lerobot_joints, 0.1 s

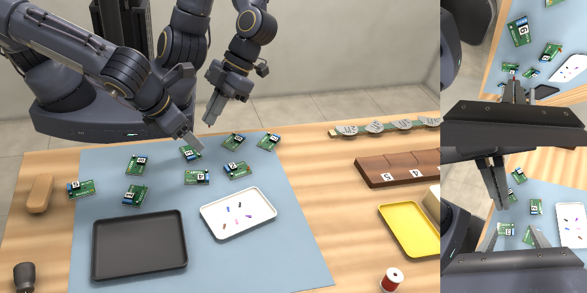R joints -26 55 33 78 -12 55 -65, 362 236 81, -24 47 -85, 86 51 4, 69. L joints 16 -13 -12 127 15 53 80, 315 278 95, 33 -42 -84, 85 52 7, 3. Torso joints 383. Camera 1014 278 636, -75 3 -67, 1 100 4
{"right_j1.pos": -26.3, "right_j2.pos": 55.5, "right_j3.pos": 32.7, "right_j4.pos": 78.0, "right_j5.pos": -12.3, "right_j6.pos": 55.4, "right_j7.pos": -64.5, "right_grip.pos": 63, "left_j1.pos": 16.3, "left_j2.pos": -13.1, "left_j3.pos": -12.4, "left_j4.pos": 127.0, "left_j5.pos": 15.2, "left_j6.pos": 52.6, "left_j7.pos": 80.5, "left_grip.pos": 3, "t1.pos": 382.7}

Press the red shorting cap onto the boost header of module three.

{"right_j1.pos": -24.1, "right_j2.pos": 53.8, "right_j3.pos": 31.9, "right_j4.pos": 87.0, "right_j5.pos": -11.2, "right_j6.pos": 46.9, "right_j7.pos": -61.3, "right_grip.pos": 63, "left_j1.pos": 15.1, "left_j2.pos": -9.9, "left_j3.pos": -5.3, "left_j4.pos": 128.6, "left_j5.pos": 7.3, "left_j6.pos": 51.7, "left_j7.pos": 89.8, "left_grip.pos": 0, "t1.pos": 382.7}
